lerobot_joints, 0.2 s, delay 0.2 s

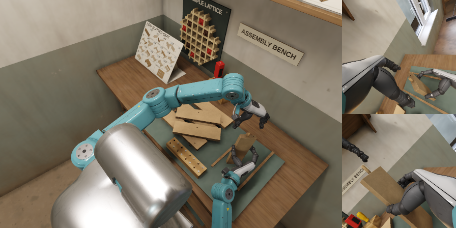R joints 16 11 -31 116 -41 -42 138, 563 -93 184, 77 64 0, 64 -77 0, 60, tips 16 9 125, 23 83 125, 7 83 125. L joints 103 2 -64 66 72 -81 19, 565 -73 335, 1 0 -100, -73 68 -1, 91, tips 15 7 124, 23 -96 127, 6 -101 125. Torso joints 312. Base. Camera 18 -170 959, 47 44 -77, 68 -73 0
{"right_j1.pos": 15.5, "right_j2.pos": 11.3, "right_j3.pos": -30.6, "right_j4.pos": 115.7, "right_j5.pos": -41.1, "right_j6.pos": -42.2, "right_j7.pos": 138.3, "right_grip.pos": 62, "right_thumb_x.pos": 15.8, "right_thumb_y.pos": 8.5, "right_thumb_z.pos": 124.5, "right_index_x.pos": 23.4, "right_index_y.pos": 83.0, "right_index_z.pos": 125.3, "right_middle_x.pos": 6.9, "right_middle_y.pos": 83.1, "right_middle_z.pos": 125.4, "left_j1.pos": 103.4, "left_j2.pos": 1.6, "left_j3.pos": -64.0, "left_j4.pos": 65.7, "left_j5.pos": 71.6, "left_j6.pos": -81.1, "left_j7.pos": 19.1, "left_grip.pos": 95, "left_thumb_x.pos": 15.0, "left_thumb_y.pos": 7.3, "left_thumb_z.pos": 124.1, "left_index_x.pos": 23.5, "left_index_y.pos": -96.1, "left_index_z.pos": 127.1, "left_middle_x.pos": 6.4, "left_middle_y.pos": -101.1, "left_middle_z.pos": 125.5, "t1.pos": 311.7, "forward.pos": 0.0, "left.pos": 0.0, "turn_left.pos": 0.0}

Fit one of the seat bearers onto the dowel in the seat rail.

{"right_j1.pos": 15.4, "right_j2.pos": 11.3, "right_j3.pos": -30.5, "right_j4.pos": 115.6, "right_j5.pos": -41.1, "right_j6.pos": -42.2, "right_j7.pos": 138.5, "right_grip.pos": 46, "right_thumb_x.pos": 17.8, "right_thumb_y.pos": 49.5, "right_thumb_z.pos": 114.5, "right_index_x.pos": 21.6, "right_index_y.pos": 61.7, "right_index_z.pos": 122.3, "right_middle_x.pos": 6.1, "right_middle_y.pos": 63.2, "right_middle_z.pos": 121.2, "left_j1.pos": 101.0, "left_j2.pos": 13.4, "left_j3.pos": -68.0, "left_j4.pos": 76.0, "left_j5.pos": 63.1, "left_j6.pos": -84.6, "left_j7.pos": 39.1, "left_grip.pos": 95, "left_thumb_x.pos": 14.9, "left_thumb_y.pos": 6.8, "left_thumb_z.pos": 123.6, "left_index_x.pos": 24.0, "left_index_y.pos": -100.7, "left_index_z.pos": 125.2, "left_middle_x.pos": 6.3, "left_middle_y.pos": -101.3, "left_middle_z.pos": 125.5, "t1.pos": 312.2, "forward.pos": 0.0, "left.pos": 0.2, "turn_left.pos": 0.0}
